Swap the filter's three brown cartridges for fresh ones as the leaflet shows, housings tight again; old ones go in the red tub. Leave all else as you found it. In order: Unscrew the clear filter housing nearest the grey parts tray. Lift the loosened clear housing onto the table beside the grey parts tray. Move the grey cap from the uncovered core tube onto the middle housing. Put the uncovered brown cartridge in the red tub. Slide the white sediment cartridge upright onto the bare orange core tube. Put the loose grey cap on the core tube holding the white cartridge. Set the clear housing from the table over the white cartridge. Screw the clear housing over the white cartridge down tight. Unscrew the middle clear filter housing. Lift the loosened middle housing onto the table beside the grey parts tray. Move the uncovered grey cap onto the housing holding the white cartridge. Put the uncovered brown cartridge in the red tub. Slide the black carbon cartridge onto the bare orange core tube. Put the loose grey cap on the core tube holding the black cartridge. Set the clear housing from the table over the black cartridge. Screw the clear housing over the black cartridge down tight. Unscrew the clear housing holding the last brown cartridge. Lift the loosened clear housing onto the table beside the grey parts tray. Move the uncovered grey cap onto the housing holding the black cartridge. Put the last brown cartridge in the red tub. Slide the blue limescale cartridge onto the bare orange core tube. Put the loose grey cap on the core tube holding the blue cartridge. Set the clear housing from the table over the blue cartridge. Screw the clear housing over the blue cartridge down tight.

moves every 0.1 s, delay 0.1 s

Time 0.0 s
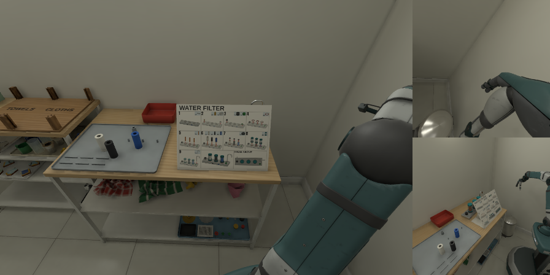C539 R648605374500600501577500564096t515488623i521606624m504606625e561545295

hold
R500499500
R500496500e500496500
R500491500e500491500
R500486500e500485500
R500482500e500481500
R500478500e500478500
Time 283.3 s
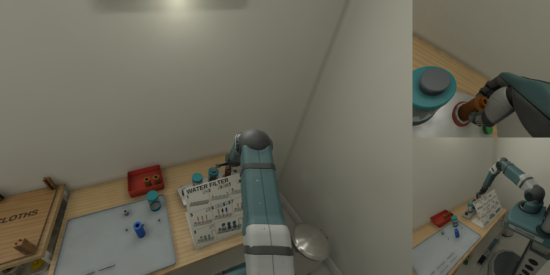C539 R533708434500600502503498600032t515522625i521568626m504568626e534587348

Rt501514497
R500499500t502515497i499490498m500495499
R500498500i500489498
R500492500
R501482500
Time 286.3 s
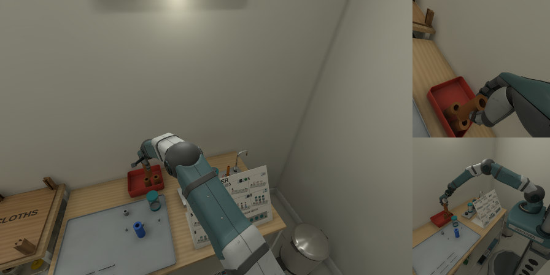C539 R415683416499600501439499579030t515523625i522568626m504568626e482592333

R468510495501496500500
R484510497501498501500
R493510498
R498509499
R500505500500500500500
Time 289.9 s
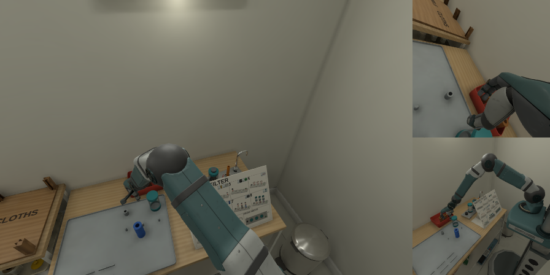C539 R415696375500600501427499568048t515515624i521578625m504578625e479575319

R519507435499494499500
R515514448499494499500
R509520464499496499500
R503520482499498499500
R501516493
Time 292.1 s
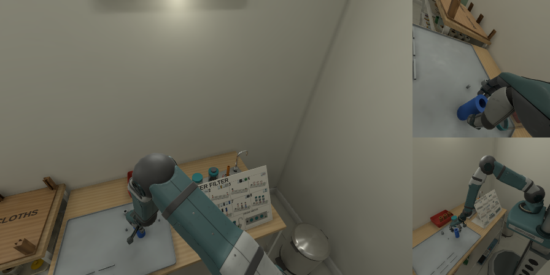C539 R421715352501600500421501562037t515520625i521572625m504572626e473581316

Rt500501500i499500500m500499500
Rt501505499i499499500m500500499
Rt501511497i499496498m500499498
Rt501512497i500493498m500496498
R500499500i500493498
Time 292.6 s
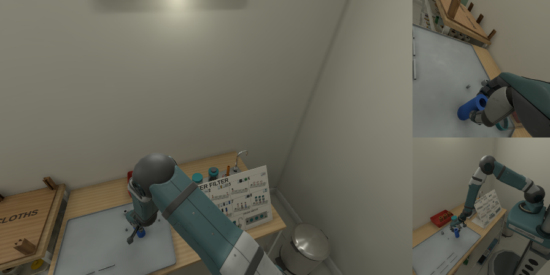C539 R421715352501600500421501562030t515525624i521570625m504570625e473581316

R500496500t500511498i500491499m501494499
R500487500
R501476501
R506465505500501500500
R513459511500503500500
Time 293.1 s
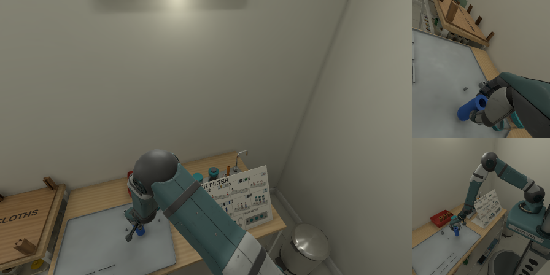C539 R422706352500600500421500562030t515524624i521569625m504569625e476573314

R526460523500507500500
R538464535499511500500
R545466542499513500500
R547467543500513500500
R548467542500513499500
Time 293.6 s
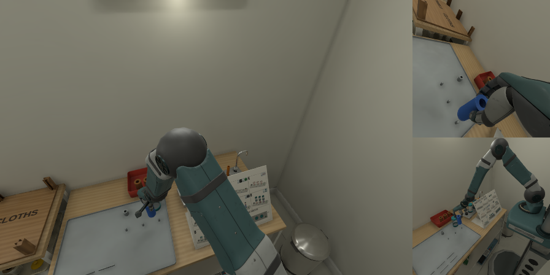C539 R440687369500600499434500575030t515524624i521569625m504569625e492560314

R549468542500513499500
R551469543500513499500
R553473543500514500500
R555482543500514500500t501513497m500496499
R557490544500514500500
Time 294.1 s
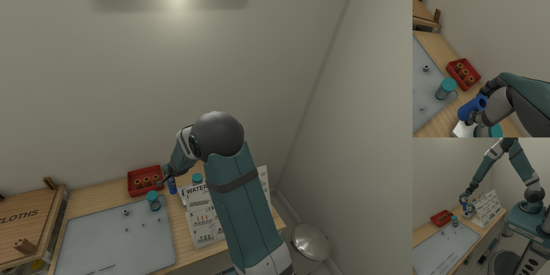C539 R465673390500600499454501589030t515524624i521569625m504569625e508553316

R559495544500514499500
R560496542500514499500
R561496541501513499500
R561495541501513500500
R562497540501513500500
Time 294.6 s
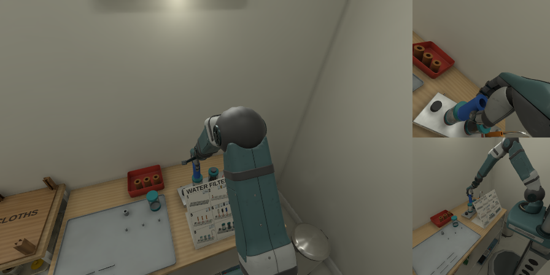C539 R494670411500600499477501597030t515524624i521569625m504569625e519555323

R562499539500513500500
R563501538500512499500
R562504536500511499500
R556510531501510500500
R547514525501508500500
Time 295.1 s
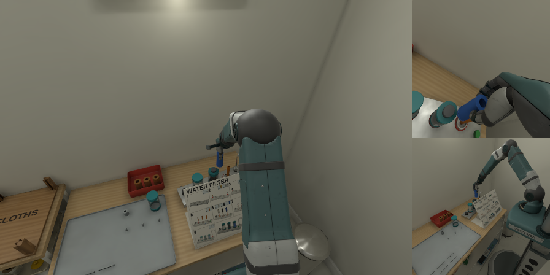C539 R524672429500600498497502600030t515524624i521569625m504569625e530563333

R532516517501505500500
R518515509
R508513503500501500500
R503511501
R501507500501500500500
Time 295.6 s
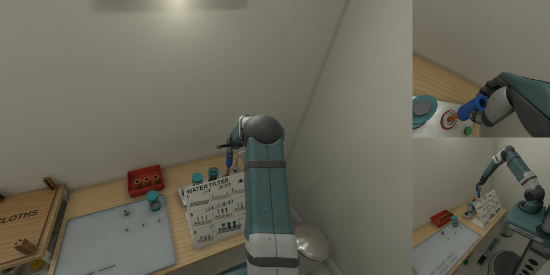C539 R533679434500600498503502600030t515524624i521569625m504569625e534569338

hold
hold
hold
hold
R500505499501501501500
R499510498501502501500
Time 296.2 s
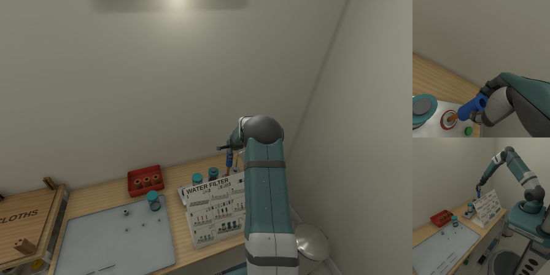C539 R533680434500600500503500600030t515524624i521569625m504569625e534570338

R499513498501501501500
R500515499
R500521500
R500529500t502512497
R500536500
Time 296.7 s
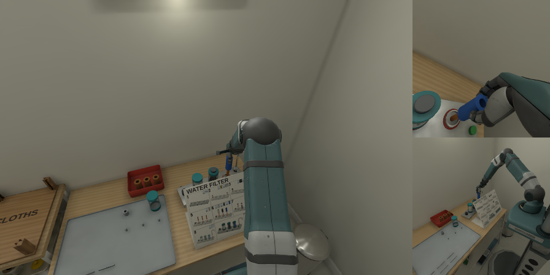C539 R533688433499600501504499600030t515524624i521569625m504569625e534575342

R500538500
R500534500
R500528500
R500521500
R501514500
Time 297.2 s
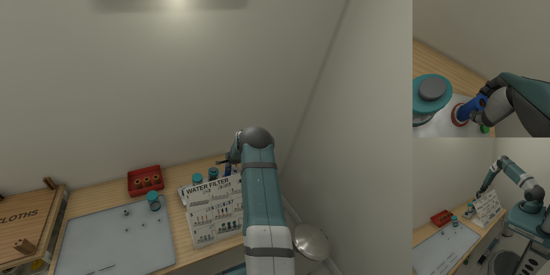C539 R532705433499600501504499600030t515524624i521569625m504569625e534586348

R501507499
hold
R500501500
hold
Rt501509498i500494498m500497499
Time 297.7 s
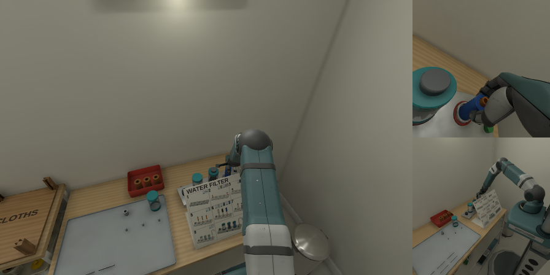C539 R533708434499600501504499600030t515524624i521569625m504569625e534587349

Rt500503500i500498500m500499500
R500500500t500499500i500501500m500501500
R500499500t500497500i500503500m500503500
R500497500t500496500i500505500m500505500
R500491500t500494500i500507500m500506500
R499482499t500496500i500504500
R498469499t500498500
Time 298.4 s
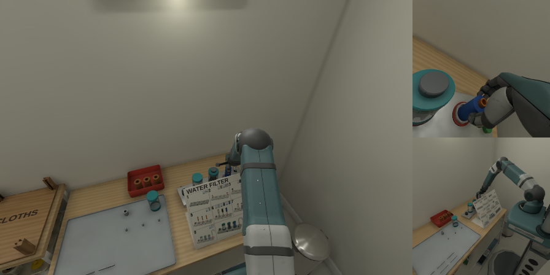C539 R533704433499600501504499600044t515518624i522576625m504576626e534584347

R495460498500499500500
R483461492500497500500
R469469485499494500500
R459480480499492499500
R457489479499491499500
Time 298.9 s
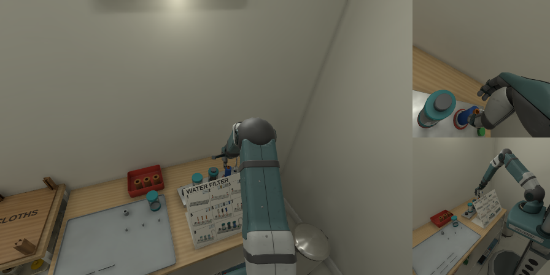C539 R522688428499600501497499600044t515517624i522576625m504577626e529571339

R465496483499492499500
R475500489500495500500
R486505494500497500500
R493508497
R498507499
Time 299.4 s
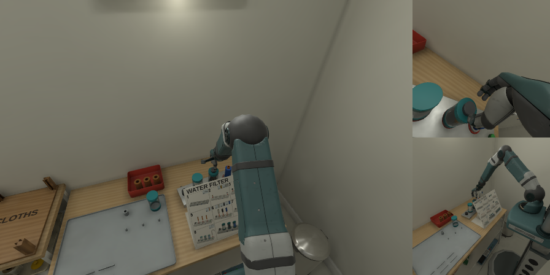C539 R511688422500600500488500599044t515517624i522576625m504577626e524569337

hold
hold
hold
R500506500
R499513500
R499516500
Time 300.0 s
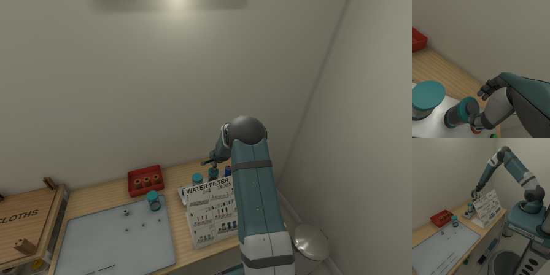C539 R510691422500600500488500599044t515517624i522576625m504577626e524571339

R500514500
R500508500
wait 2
R500500500
Rt500507500i500494500m500494500
Rt500513500i500488500m500488500
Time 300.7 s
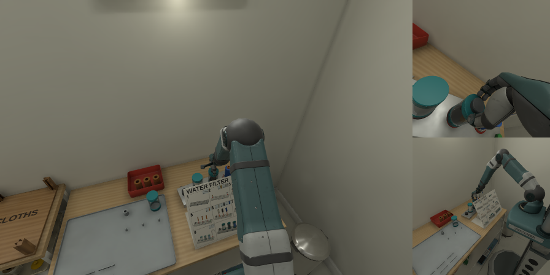C539 R510695422500600500488500599044t515517624i522576625m504576625e524573340

Rt500512500i500488500m500488500
Rt500501500i499498500m500499500
Rt501505499i499497499m500500499
Rt501511497i499494498m500498498
Rt501513496i500492497m500496498
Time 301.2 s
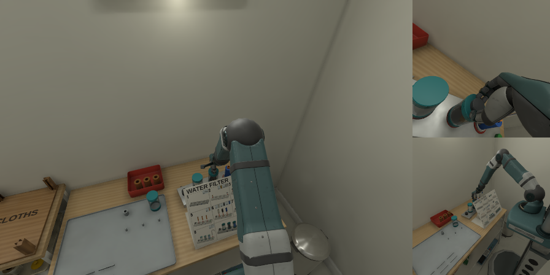C539 R510695422500600500488500599027t515526625i521568626m504568625e524573340

Ri500492498
R501498501t501512497i500491498m500495499
R505491503500501500500
R512486506500503500500
R529490514500506500500
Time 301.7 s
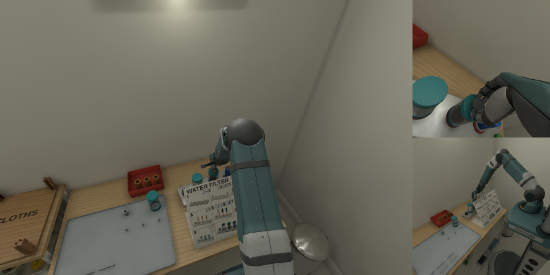C539 R512693423500600500489500599025t515527624i521567625m504567625e525572339

R544497521500508500500
R548503524500508500500
R541506520500507500500
R527507512500505500500
R514508506
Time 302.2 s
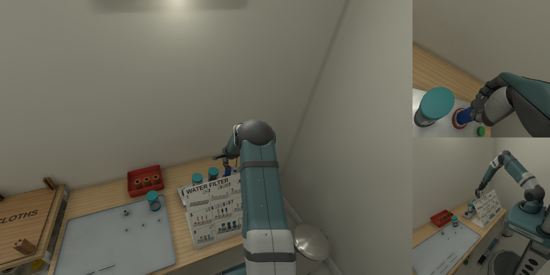C539 R531693433500600500502500600025t515527624i521566625m504567625e533577343

R506506502
hold
hold
hold
R499505499
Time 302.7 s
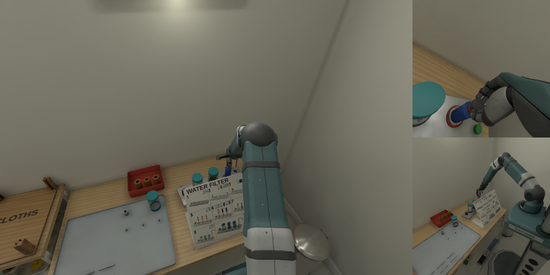C539 R533695434500600500503500600025t515527624i521566625m504567625e534578344

R498509499
R498512499
R499511499
R500510499
R500508500
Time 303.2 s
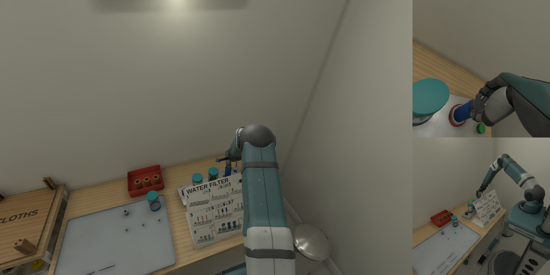C539 R532700433500600500503500600025t515527624i521566625m504567625e534582346

R500506500
hold
hold
R500500500t500506499i500496499m500498500
Rt500501500i500500501m500500501
R500499500t500498500i500502500m500502500
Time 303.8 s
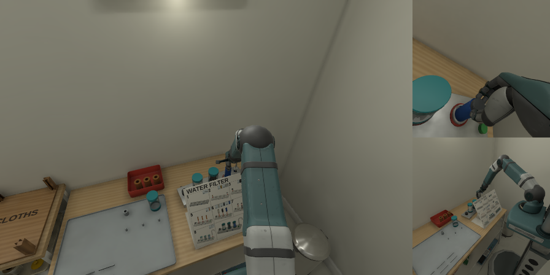C539 R533701433500600500503500600026t515526624i522566625m504567625e534582346

R500497499t500496500i500504500m500504500
R500489500t500490500i500511499m500511499
R500477500t500484500i500517500m500517500
R500458500m500513500
R497445499499497499500
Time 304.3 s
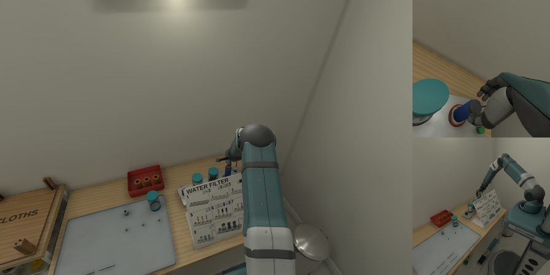C539 R533695433500600500503500600053t515513624i522581626m504581625e534576343

R482447495497485492500
R464460489494472485500
R449480484493460479500
R442497481492453477500
R440507479492449476500
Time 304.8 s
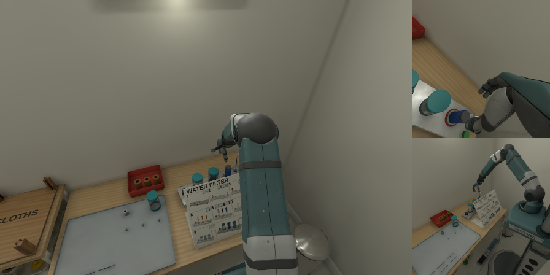C539 R518675428523597498461511592062t515508624i522585626m504585625e525566335

R439509479493447477500
R440509478494447479500
R441508477495447480500
R442508476496447481500
R443508477496446482500
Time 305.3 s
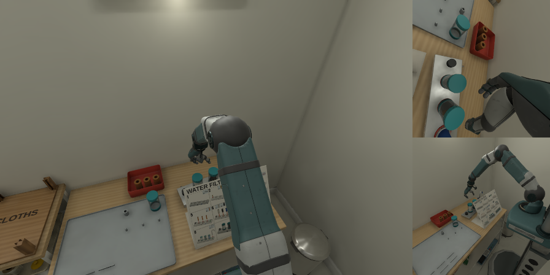C539 R490678418550583526414545524062t515508624i522585626m504585625e509568333

R444508477496445483500
R445507477496445484500
R445507477496445486500
R446507478497445487500
R446507479496445488500
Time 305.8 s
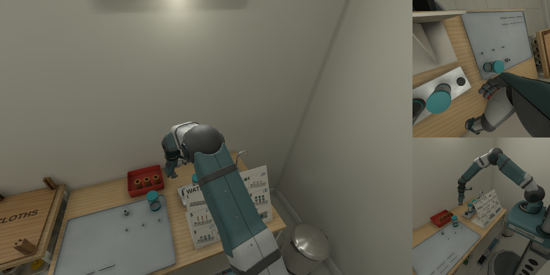C539 R461682408527573562447565446062t515508624i522585626m504585625e494574330

R446507479495445489500
R448507481495447490500
R452506483495450492500
R463505488496461495500
R474505492497473497500
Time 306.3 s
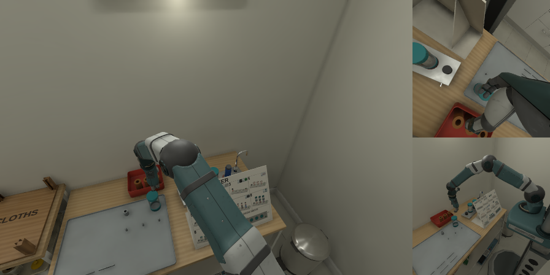C539 R433685398480578559523562425062t515508624i522585626m504585625e482584328

R486507496498485499500
R494510498499493500500
R499507500500498500500
R500503500
hold
